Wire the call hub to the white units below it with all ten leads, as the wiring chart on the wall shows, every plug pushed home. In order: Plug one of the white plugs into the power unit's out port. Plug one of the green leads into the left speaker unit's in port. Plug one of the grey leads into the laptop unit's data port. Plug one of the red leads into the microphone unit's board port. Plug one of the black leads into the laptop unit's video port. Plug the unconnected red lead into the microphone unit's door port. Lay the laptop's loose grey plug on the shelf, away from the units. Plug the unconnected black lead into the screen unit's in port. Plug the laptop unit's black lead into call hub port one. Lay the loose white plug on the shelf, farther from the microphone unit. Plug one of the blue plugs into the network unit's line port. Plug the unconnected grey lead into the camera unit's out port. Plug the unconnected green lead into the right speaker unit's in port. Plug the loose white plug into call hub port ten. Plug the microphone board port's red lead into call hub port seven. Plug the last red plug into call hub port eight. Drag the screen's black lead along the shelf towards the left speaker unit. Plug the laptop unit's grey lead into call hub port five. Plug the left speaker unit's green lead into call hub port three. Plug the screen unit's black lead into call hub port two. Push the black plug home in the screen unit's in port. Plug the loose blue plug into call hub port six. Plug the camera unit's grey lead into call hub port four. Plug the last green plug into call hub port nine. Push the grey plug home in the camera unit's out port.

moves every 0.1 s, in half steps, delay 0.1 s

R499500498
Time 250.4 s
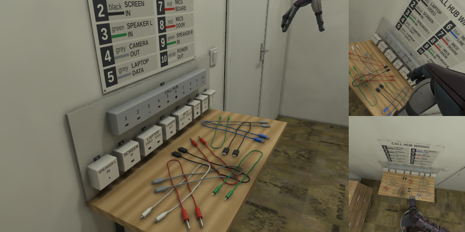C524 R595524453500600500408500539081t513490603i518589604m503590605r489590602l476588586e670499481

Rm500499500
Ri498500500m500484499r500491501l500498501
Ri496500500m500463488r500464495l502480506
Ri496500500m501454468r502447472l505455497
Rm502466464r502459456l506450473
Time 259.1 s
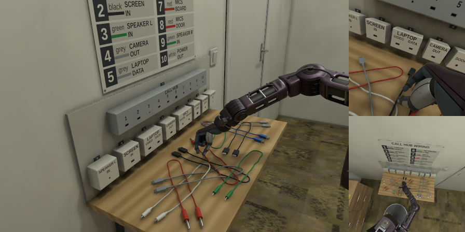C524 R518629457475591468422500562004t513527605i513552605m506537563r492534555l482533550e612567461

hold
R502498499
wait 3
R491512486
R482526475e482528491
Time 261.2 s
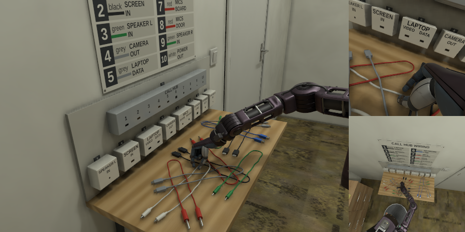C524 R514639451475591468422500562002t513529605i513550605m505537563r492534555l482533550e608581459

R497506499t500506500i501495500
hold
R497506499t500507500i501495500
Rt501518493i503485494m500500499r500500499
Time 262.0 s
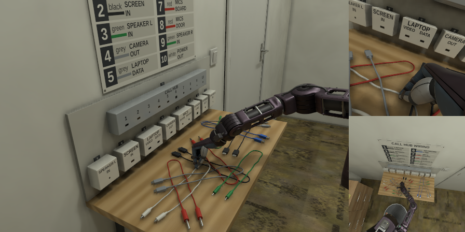C524 R514639451475591468422500562000t514535605i515540604m505537560r492534553l482533548e608582459

Rt507540472r500500498
R504496509t511533476i507470474m501500497r500500498l501500498
R513476518t509523485i502490491m500500498r500500498e522494514
R524458533500504500500i502492493m500500499r500500498l500501498
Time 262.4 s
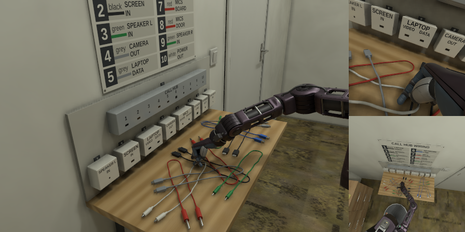C524 R514640452475591468422500562000t509552596i519518591m505539557r492534551l482533546e608582459

R534450548502510499500i502490492r500501498
R538448557504512498500t508522484i503488488m500499500l500501498
R541448563504514498500t503484507i496520510m500498501r500501499l500501499
R541448563502514499500m500496503r500500502l500499502
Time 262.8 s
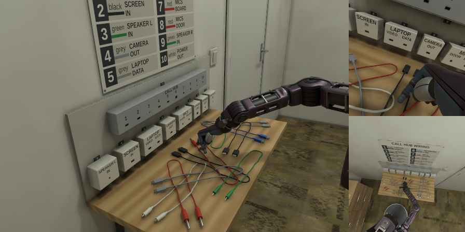C524 R521630462474592471426500567000t509553597i518521594m505543557r492534548l482535543e615578464

R540448561500514500500t503485506i497520510m501495503r500500504l500499504
R539446559498514501500t506511493i503493496m501498500r500501501l500500501e541464516
R538442557498514501500t505507496i502495498m500500498r500500498l500501498
R537440555497514504500t504492503i500510504r500500498l500501498
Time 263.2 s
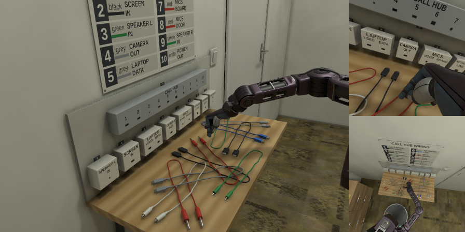C524 R529619475470592473433500574000t508546600i516530600m505539559r492535550l482534546e624571468

R537440555495516504500t504491504m500498499r500500501l501499501
R537438553496516506500m500498501r500500503l501499503
R536436552496516506500m500498502r500500504l500499504
R531430543495516509500t504495502i500507502m500499503r500499503
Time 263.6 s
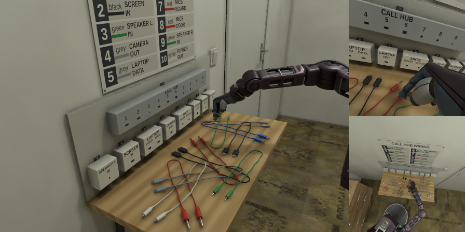C524 R536606487464590475441499581000t507541602i516536603m505537558r492534551l482534546e632566470

R525424534495518509500r500499502l500499502e527464501
R518416525495520509500m500500502r500500502e516456497
R510414513494520507500t503497501e510456493
R504410503497518508500i501506502l500500501e505458491
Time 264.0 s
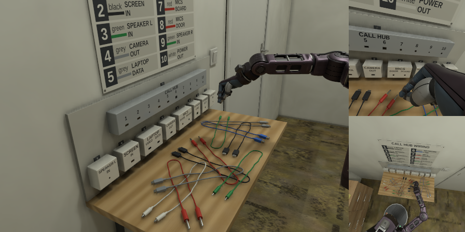C524 R541591494455586477452499588000t507540602i516536603m505536561r492534554l482533549e638559470

R499410494497518508500e498454487
R493410486497518508500
R490412478497518508500i501505502
R486412476499516507500
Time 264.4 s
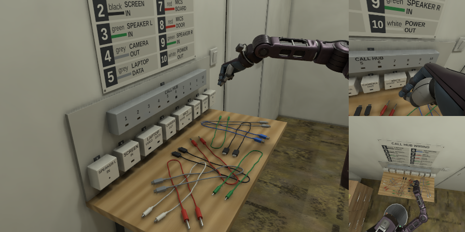C524 R541573493448583480464499593000t507540602i517536603m505537562r492534555l482533550e638550468

R484414472498516505500l500500499
R484414472498516505500t502498501r500500499
R486414471499516507500e480446467
R488422475499516507500m500500499e484446466
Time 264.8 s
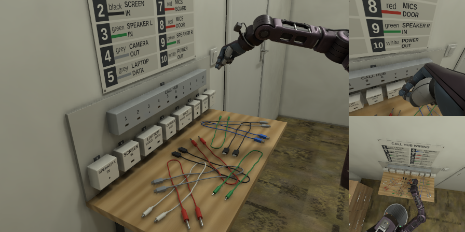C524 R538555489442580486475499597000t508539602i517538604m505537562r492534554l482533549e634541463

R490434478498512505500t502499501e484458470
R491448480500510504500
R492454484500510504500t502498501
R493456486499508503500
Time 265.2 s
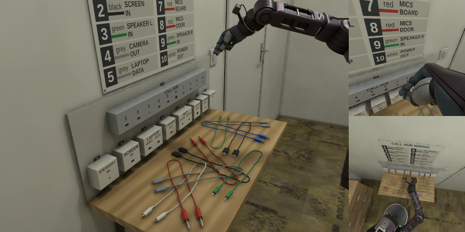C524 R536543485438578490484499599000t508540602i517539604m505537561r492534554l482533549e631533457

R493456486499508503500
R493466486499506503500
R496482491
hold
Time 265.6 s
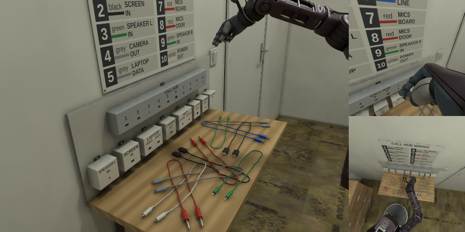C524 R535535483436577492488500599000t508540602i517539604m505537561r492534554l482533549e628529453

hold
hold
hold
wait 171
B502494507
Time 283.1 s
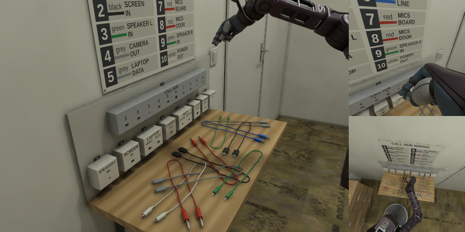C524 R535535483436577492488500599000t508540602i517539604m505537561r492534554l482533549e628529453

B507482520
B514467536
B520455549
B523448558
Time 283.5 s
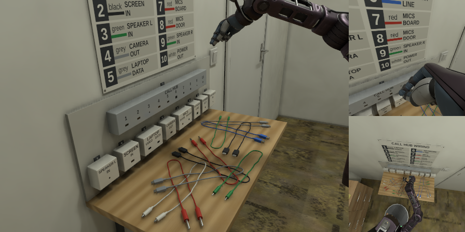C524 R532535482437577490483500599000t508540602i517539604m505537561r492534554l482533549e627529458

B524446560
B522450556
B518459546
B512472532
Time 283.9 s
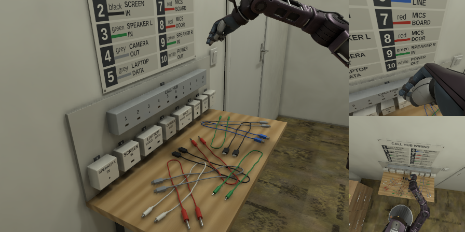C524 R529535486439576479467500595000t508540602i517539604m505537561r492534554l482533549e626529476

B506486516
hold
hold
hold
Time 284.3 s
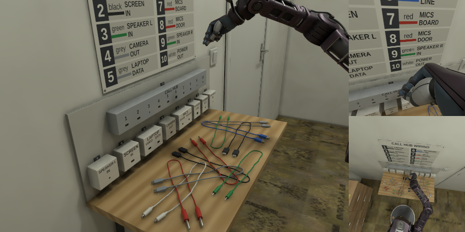C524 R527535486441577475462500592000t508540602i517539604m505537561r492534554l482533549e624529482

hold
hold
hold
hold
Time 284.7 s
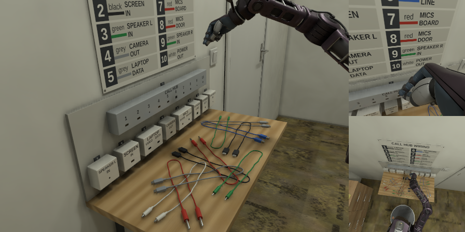C524 R527535486441577475462500592000t508540602i517539604m505537561r492534554l482533549e624529482

hold
hold
R499500498
R492520497504496498500
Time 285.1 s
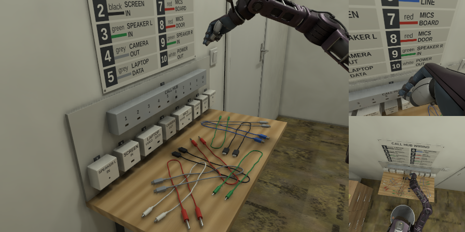C524 R527535486441577475462500592000t508540602i517539604m505537561r492534554l482533549e624529482

R468574493511488495500
R440656482521472488500e464558517
R427738459526454481500e454584520
R444794425526438476500e447606519
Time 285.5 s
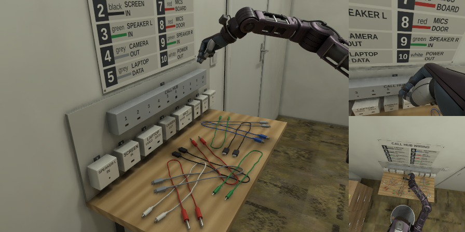C524 R521550484446581476454495588000t508540602i517539604m505537561r492534554l482533549e621535484

R482816387520426477500e450620517
R524792364508422480500e461618512
R549732370499434483500e473596504
R547642409497456488500e485564501
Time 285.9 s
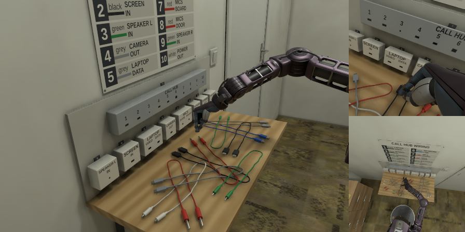C524 R516610465472591468418495556000t508540602i517539604m505537561r492534554l482533549e611557487

R528562456497478495500e493526499
Re498510501
hold
R501500497
